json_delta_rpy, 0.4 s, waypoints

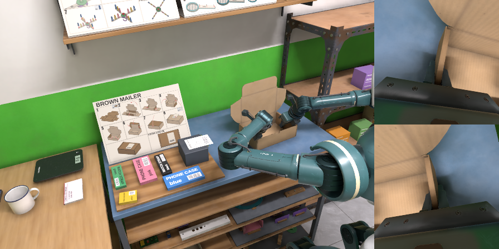R 605 25 801, 54 8 -84, 17 -99 1, 9. L 562 245 800, 54 9 -84, 17 -99 0, 10. Base. Camera -456 748 1630, 82 -17 -54, -26 -96 -8

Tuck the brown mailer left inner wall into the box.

{"right": {"position": {"x": -0.5, "y": 3.5, "z": -11.1}, "rotation": {"roll": 0.2, "pitch": -1.2, "yaw": 0.8}, "grip": 0.00}, "left": {"position": {"x": -1.4, "y": -0.1, "z": 3.8}, "rotation": {"roll": 0.2, "pitch": -1.1, "yaw": 0.0}, "grip": 0.29}, "base": {"forward": 0.0, "left": -0.2, "turn_left": -0.1}}
